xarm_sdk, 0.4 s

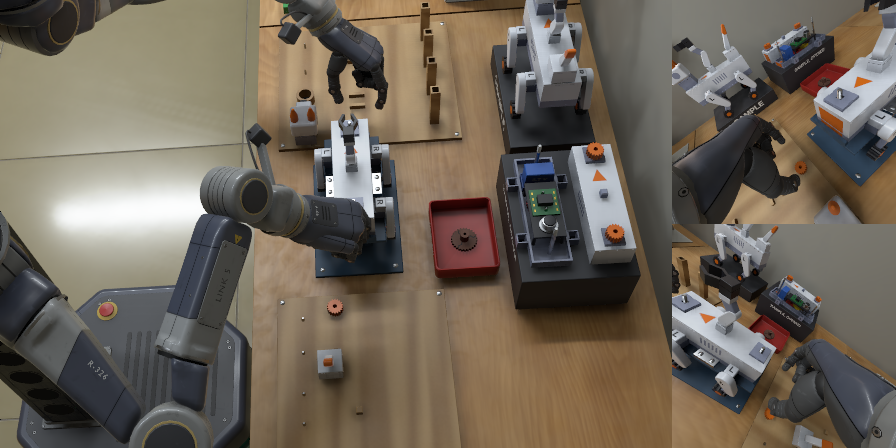R 493 -67 138, -1 13 -99, 100 6 0, 29, tips 15 17 124, 15 78 125, 6 43 74, -10 40 66, -21 39 59. L 532 237 83, -6 -22 -97, -97 26 0, 33, tips 15 -15 125, 15 -84 126, 6 -44 74, -10 -40 66, -21 -39 59. Base. Camera 544 -688 1181, -4 53 -85, 100 -3 -7
right.set_servo_cartesian([493.2, -67.5, 138.5, 179.9, -7.3, 93.7])
right.set_gripper_position(257)
right.move_thumb(15.2, 16.8, 124.4)
right.move_index(15.0, 78.1, 125.3)
right.move_middle(5.9, 43.4, 74.2)
right.move_ring(-9.9, 39.9, 65.8)
right.move_little(-21.1, 38.8, 59.3)
left.set_servo_cartesian([531.6, 237.0, 83.1, 179.8, -13.3, -104.9])
left.set_gripper_position(296)
left.move_thumb(15.2, -15.4, 124.6)
left.move_index(15.5, -84.0, 125.6)
left.move_middle(6.1, -43.7, 74.2)
left.move_ring(-9.8, -40.3, 65.9)
left.move_little(-20.9, -39.2, 59.4)
base.move(0.0, 0.0, 0.0)

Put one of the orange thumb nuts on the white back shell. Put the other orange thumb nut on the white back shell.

right.set_servo_cartesian([479.6, -106.5, 72.6, 180.1, -11.3, 94.6])
right.set_gripper_position(207)
right.move_thumb(15.2, 20.3, 124.3)
right.move_index(15.0, 73.0, 125.3)
right.move_middle(6.1, 43.0, 74.9)
right.move_ring(-10.0, 39.9, 65.7)
right.move_little(-20.8, 38.8, 59.2)
left.set_servo_cartesian([533.6, 231.6, 53.1, 179.9, -13.3, -104.9])
left.set_gripper_position(240)
left.move_thumb(15.2, -16.8, 124.5)
left.move_index(15.5, -75.8, 125.8)
left.move_middle(6.1, -43.9, 73.7)
left.move_ring(-9.8, -40.4, 65.8)
left.move_little(-21.4, -39.6, 58.8)
base.move(0.1, 0.0, 0.0)
